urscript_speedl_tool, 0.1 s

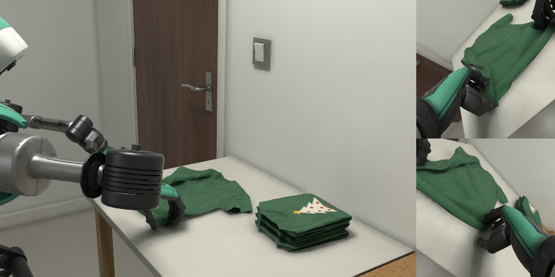R -115 577 1109, 7 100 2, 75 -7 65, 37, tips 15 23 124, 21 77 124, 4 73 125, -12 71 121, -28 73 109. L -246 574 1311, 5 100 1, -94 5 -33, 39, tips 15 -19 124, 21 -74 125, 4 -72 125, -12 -71 122, -28 -74 109. Base. Camera 593, 0 30 95, 100 -1 0

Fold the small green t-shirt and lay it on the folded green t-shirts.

speedl(in_tool([0.001, -0.010, -0.003, 0.00, 0.00, 0.00]), a=5) # right
rq_move(143) # right
set_thumb([0.000, 0.000, 0.000]) # right
set_index([0.000, -0.011, 0.004]) # right
set_middle([0.000, 0.000, 0.000]) # right
set_ring([0.000, 0.000, 0.000]) # right
set_little([0.000, 0.000, 0.000]) # right
speedl(in_tool([0.005, 0.008, 0.002, 0.00, 0.00, 0.00]), a=5) # left
rq_move(158) # left
set_thumb([0.000, 0.000, 0.000]) # left
set_index([0.000, 0.000, 0.000]) # left
set_middle([0.000, 0.000, 0.000]) # left
set_ring([0.000, 0.000, 0.000]) # left
set_little([0.000, 0.000, 0.000]) # left
set_base([0.000, 0.000, 0.00])
